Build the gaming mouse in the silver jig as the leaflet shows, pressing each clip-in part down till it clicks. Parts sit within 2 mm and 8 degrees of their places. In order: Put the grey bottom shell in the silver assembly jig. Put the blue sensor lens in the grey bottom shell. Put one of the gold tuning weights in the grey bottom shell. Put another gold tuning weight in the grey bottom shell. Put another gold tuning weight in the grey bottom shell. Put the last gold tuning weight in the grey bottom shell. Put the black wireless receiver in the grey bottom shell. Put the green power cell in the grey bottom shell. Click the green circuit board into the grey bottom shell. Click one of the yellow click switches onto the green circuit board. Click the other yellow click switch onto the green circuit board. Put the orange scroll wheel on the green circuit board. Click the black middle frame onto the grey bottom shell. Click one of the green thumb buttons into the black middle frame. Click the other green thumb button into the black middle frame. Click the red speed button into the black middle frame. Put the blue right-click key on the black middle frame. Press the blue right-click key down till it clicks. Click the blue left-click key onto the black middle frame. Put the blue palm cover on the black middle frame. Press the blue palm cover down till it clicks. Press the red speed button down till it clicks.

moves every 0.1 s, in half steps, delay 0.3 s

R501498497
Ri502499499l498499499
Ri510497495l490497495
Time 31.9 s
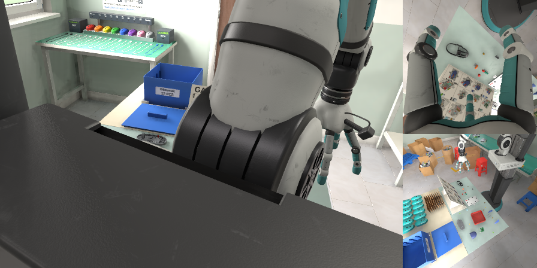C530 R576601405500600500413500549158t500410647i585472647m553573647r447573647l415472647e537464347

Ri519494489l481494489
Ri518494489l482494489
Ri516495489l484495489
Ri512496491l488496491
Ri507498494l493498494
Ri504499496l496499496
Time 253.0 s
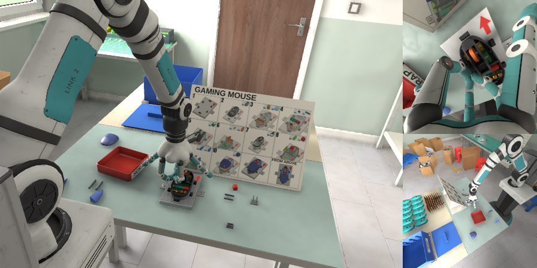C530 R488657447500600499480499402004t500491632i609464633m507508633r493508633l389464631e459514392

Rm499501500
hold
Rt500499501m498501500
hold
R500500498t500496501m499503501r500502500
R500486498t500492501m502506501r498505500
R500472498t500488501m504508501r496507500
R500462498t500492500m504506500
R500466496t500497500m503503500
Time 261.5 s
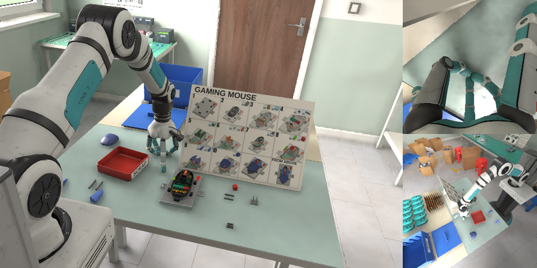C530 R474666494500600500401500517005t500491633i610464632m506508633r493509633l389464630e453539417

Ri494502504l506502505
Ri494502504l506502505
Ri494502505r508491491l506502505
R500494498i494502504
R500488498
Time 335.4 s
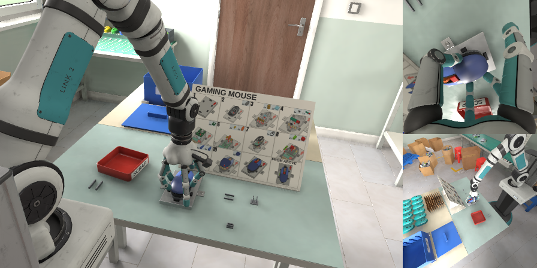C530 R493653438501600499400501506058t500463646i590471645m522530647r478530646l411471645e459510386

R500500498
R500500498
hold
hold
Rt500506498m498496499r501496499
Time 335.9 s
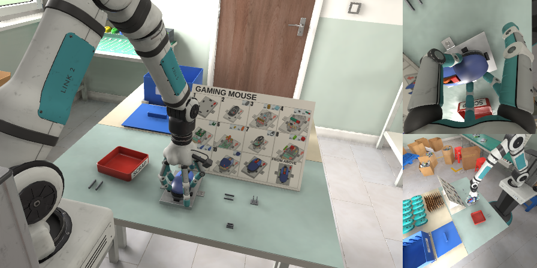C530 R493653438501600499400501506058t500463646i590471645m522530647r478530646l411471645e459510386

Rt500501500m500500501r500500501
Rt500499500m500501500r500501500
Rm501501500r499501500
Rt500500499r499501500
Rt500499500i502500499m501501500r499502500l498499499
Rt500496500m502503500r497504500
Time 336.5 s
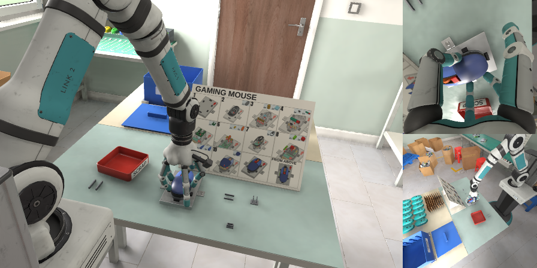C530 R494653438501600499400501506061t500461647i590471645m523531647r478530646l411471645e459510386

Rt500496500r496505500
Rt500498500
Ri511496494l490497495
R500494498i513495492r500500501l484495491
R500486498i516494489l487496492
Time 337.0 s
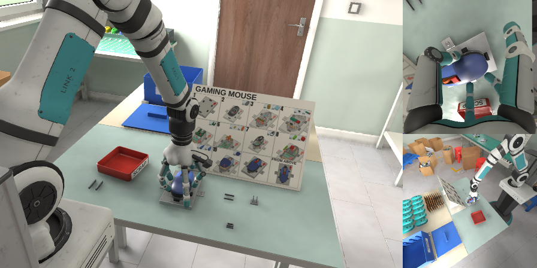C530 R493654438501600499400501506069t500457647i591471644m525534647r475535646l409470644e459510386

R500486498i511496491l489496491
Rl492498493
R500498498i505499495l493498494
hold
Ri503499498l498499498
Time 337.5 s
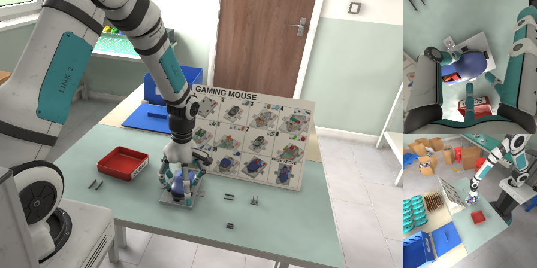C530 R493652438501600499400501506069t500457647i609464633m525534647r475535647l392465633e459509385

R500492498
R500478498
R480472496
R441476495
R435490496
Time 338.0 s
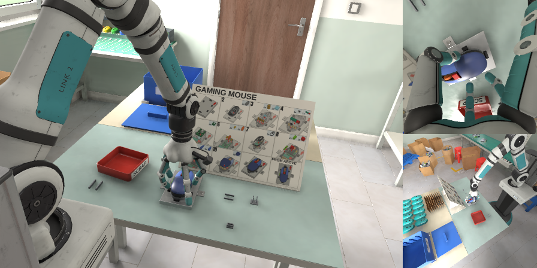C530 R493649438501600499400501506069t500457647i613463629m525534647r475535647l388463629e458508384

R468506497
R494512499
R502510498
R502508498
R500506498
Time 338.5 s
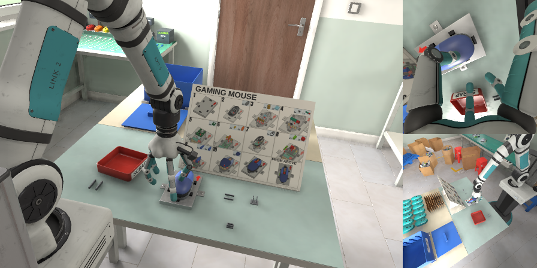C530 R483648438501600499400501506069t500457647i613463629m525534647r475535647l388463629e453506382

R500506498t500499500
hold
Rt500498501
hold
hold
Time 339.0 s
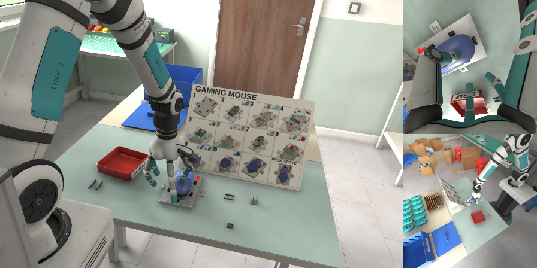C530 R483649438502600499400502506069t500458646i613463629m525534647r475535647l388463629e453506383

R500496498t500497501
R500490500
R505486512
R508486525t500501500
R507492535
R507500537
R506504524
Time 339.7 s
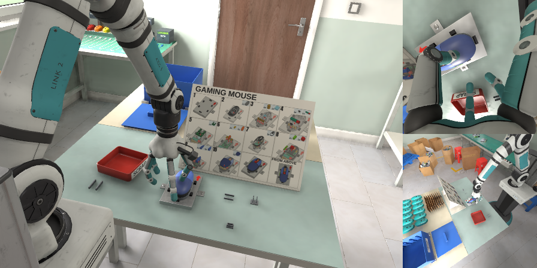C530 R484647440501600499400501506071t500456647i613463629m525534647r475535647l388463629e453507383

R503508510500500500500
R502508502
R502508500
R500508498
R500510498t500499500
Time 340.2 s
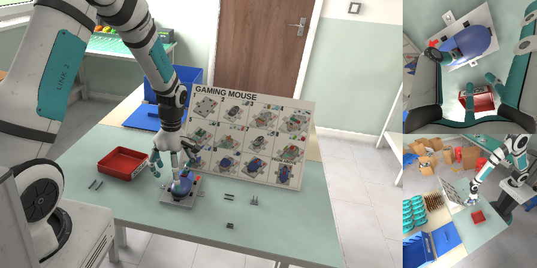C530 R485648447501600498400501506070t500457647i613463629m525534647r475535647l388463629e454509388

R500510498
hold
hold
R498502498
R498494498t500498502
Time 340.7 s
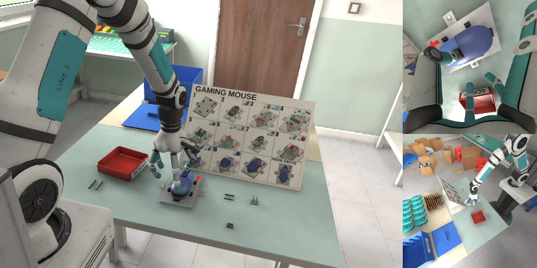C530 R486649447502600498400502507069t500458646i613463629m525534647r475535647l388463629e454510388

R500480498
R502468498
R502462496t500501500
R500466496t500501499
R500478498
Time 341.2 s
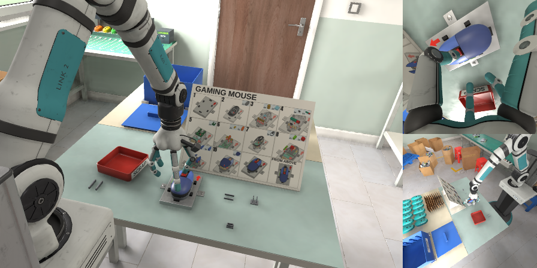C530 R485645447501600498400501506070t500456648i613463629m525534647r475535647l388463629e453508386

hold
hold
hold
hold
hold
